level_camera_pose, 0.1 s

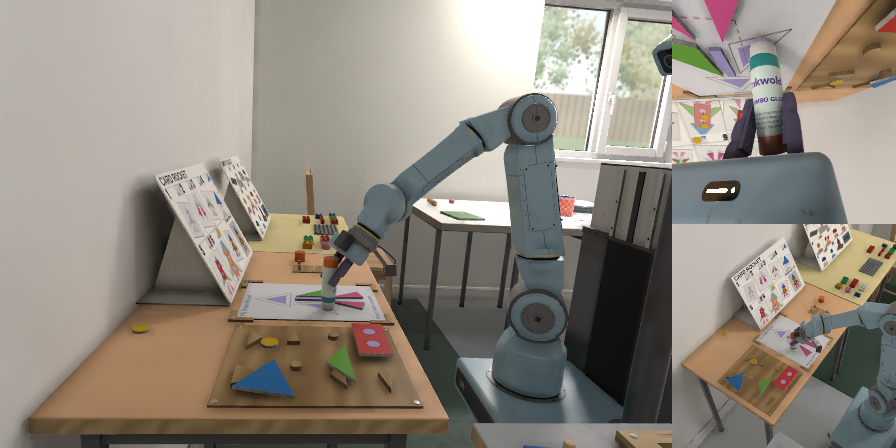R 11 279 845, -54 81 -22, 41 3 -91, 28. Base. Camera 349, 1 19 98, 100 -6 0
R503570461446581478541503409028 B500500500

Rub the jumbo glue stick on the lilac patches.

R502570463446581479541503409000
